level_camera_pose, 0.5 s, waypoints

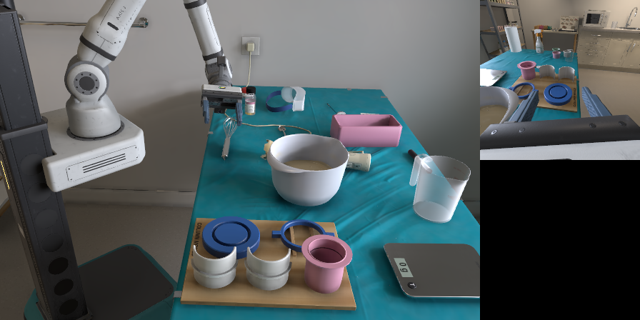R -35 470 1044, 9 27 -96, -99 -11 -13, 76. Base. Camera 701, 1 49 87, 100 -2 0
R491617511509527404401489487076 B500500500

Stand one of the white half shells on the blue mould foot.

R493625481483541410402497518065
